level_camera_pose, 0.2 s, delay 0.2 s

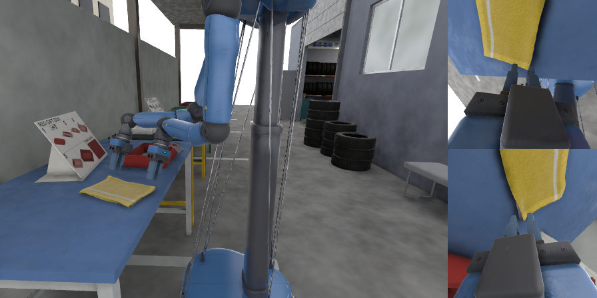R -481 372 1018, -19 90 -40, -40 -44 -80, 22. L -282 373 919, -19 90 -40, 40 44 80, 22. Base. Camera 1232, 1 26 97, 100 -3 0
R380593504481590460460456420022 L429593480481590460540544580022 B500500500

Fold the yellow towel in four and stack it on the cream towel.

R380591504481591464456459420060 L429591479480591463543542580060
